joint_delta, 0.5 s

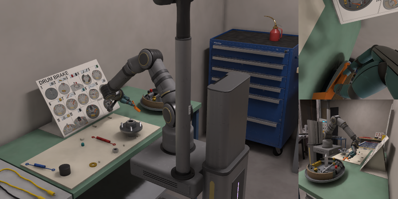R joints 25 40 23 98 -88 70 65, 487 -224 930, -47 -63 -62, 81 -59 -1, 11, tips 13 22 104, 13 54 105, 6 36 56. Torso joints 548. Base. Camera -655 1144 1689, 55 -74 -38, -81 -59 -3

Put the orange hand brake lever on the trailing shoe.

R535459506519514456479489t500507499i501494498m500500500 B500500500
